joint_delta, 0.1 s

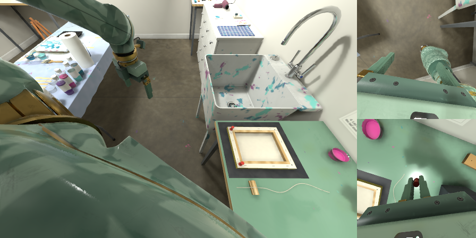R joints 25 66 -13 98 98 -112 73, 446 -503 132, 16 -8 -98, -41 -91 1, 15. L joints -2 124 -7 132 126 -67 55, 326 378 226, 0 0 -100, 0 -100 0, 110. Torso joints 357. Base. Head 35 57. Camera 117 40 561, 45 31 -84, 57 -82 0

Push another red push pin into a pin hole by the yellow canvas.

R600430423493489445532485 L500499500499500500499500 B500500500
